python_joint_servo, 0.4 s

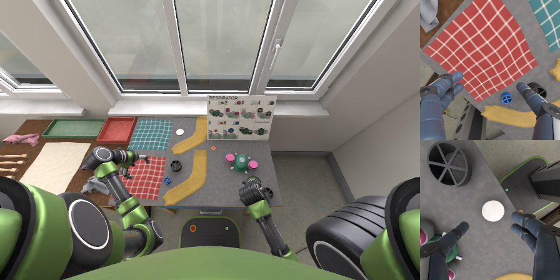R joints -23 -34 130 -33 -72 -123, 295 -194 823, 0 -1 -100, -86 51 0, 73, tips 0 -46 145, 12 45 147, -12 45 146. L joints 38 -4 117 41 -103 111, 401 381 885, 0 0 -100, 71 -71 0, 93, tips 0 56 145, 12 -54 146, -12 -54 146. Torso joints 641. Base. Head 0 57. Camera 101 0 1633, 54 0 -84, 0 -100 0
right.servo_j([-0.393, -0.592, 2.261, -0.575, -1.257, -2.155])
right.gripper.move(0.073)
right.move_thumb(0.000, -0.046, 0.145)
right.move_index(0.012, 0.045, 0.147)
right.move_middle(-0.012, 0.045, 0.146)
left.servo_j([0.657, -0.065, 2.048, 0.711, -1.803, 1.933])
left.gripper.move(0.093)
left.move_thumb(0.000, 0.056, 0.145)
left.move_index(0.012, -0.054, 0.146)
left.move_middle(-0.012, -0.054, 0.146)
torso.move(0.641)
base.move(0.000, 0.000, 0.000)
head.move(0.002, 0.999)

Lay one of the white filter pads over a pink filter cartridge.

right.servo_j([-0.442, -0.621, 2.225, -0.601, -1.231, -2.075])
right.gripper.move(0.074)
left.move_index(0.012, -0.055, 0.146)
left.move_middle(-0.012, -0.055, 0.146)
